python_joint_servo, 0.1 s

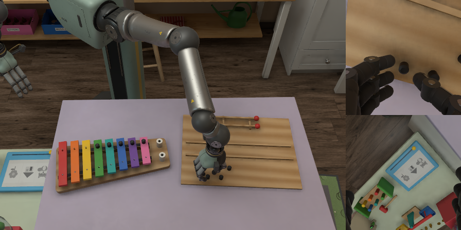R joints 131 3 -110 92 -71 41 88, 484 40 204, 0 0 -100, 0 100 0, 126, tips 0 -75 145, 23 74 147, 0 74 147, -23 74 147. L joints -2 112 -42 61 -59 42 23, 254 816 51, 3 -3 -100, -75 66 -4, 24, tips 0 22 145, 23 -19 147, 0 -20 146, -23 -20 146. Torso joints 590. Base. Camera 845 1113 1210, -49 -38 -79, -63 78 1
right.servo_j([2.290, 0.051, -1.921, 1.601, -1.239, 0.709, 1.543])
right.gripper.move(0.126)
right.move_thumb(0.000, -0.075, 0.145)
right.move_index(0.023, 0.074, 0.147)
right.move_middle(0.000, 0.074, 0.147)
right.move_ring(-0.023, 0.074, 0.147)
left.servo_j([-0.035, 1.951, -0.725, 1.062, -1.037, 0.726, 0.407])
left.gripper.move(0.024)
left.move_thumb(0.000, 0.022, 0.145)
left.move_index(0.023, -0.019, 0.147)
left.move_middle(0.000, -0.020, 0.146)
left.move_ring(-0.023, -0.020, 0.146)
torso.move(0.590)
base.move(0.000, 0.000, 0.000)

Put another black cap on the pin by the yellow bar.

left.servo_j([-0.042, 1.922, -0.720, 1.056, -1.024, 0.704, 0.420])
left.move_ring(-0.023, -0.019, 0.146)
